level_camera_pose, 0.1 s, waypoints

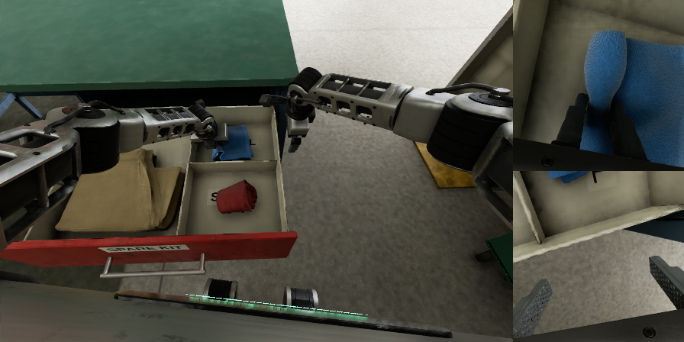R 103 503 467, -1 96 29, -2 -29 96, 110. L -140 613 512, 5 92 39, 100 -7 2, 26. Base. Head 6 57. Camera 641, 0 84 54, 100 0 0
R526626367499596529498471596110 L465653378505592539600493502026 B500500500 E500500

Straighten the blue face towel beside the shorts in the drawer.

L467653378505592539600493502040 B499500500 E498500
